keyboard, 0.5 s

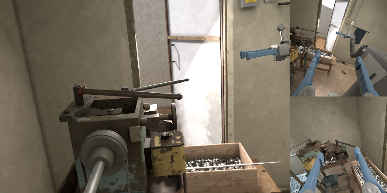R 419 218 1225, -99 9 12, 13 12 98, 108. L 389 179 592, 13 18 98, 98 -18 -10, 124. Camera 1450, -3 28 96, 100 9 0

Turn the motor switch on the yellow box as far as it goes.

R> a86 f17 s85 i1 q3 l3 x61
